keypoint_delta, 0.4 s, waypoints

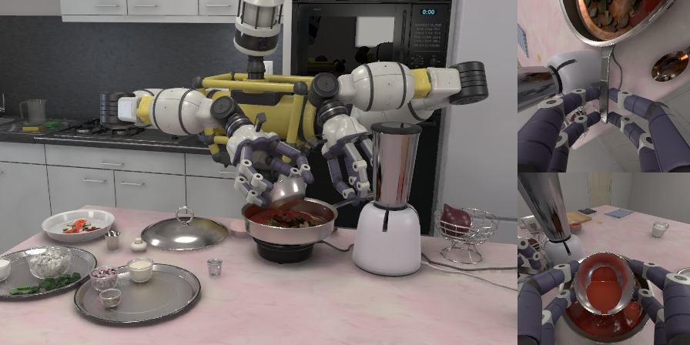R 71 425 1382, 48 47 -74, -84 0 -55, 103, tips 30 -63 234, 29 66 235, -29 61 234, -29 -59 234. L 305 462 1462, 33 79 -51, -29 60 74, 14, tips 29 20 234, 29 -20 234, -29 -19 234, -29 21 234. Camera 600, 0 27 96, 100 -1 0

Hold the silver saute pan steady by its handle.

R517482475466552523491553539t500514498i500481498m500486498r500512498 L500499500504492491496509511t500491496i500513495m500512495r500486495
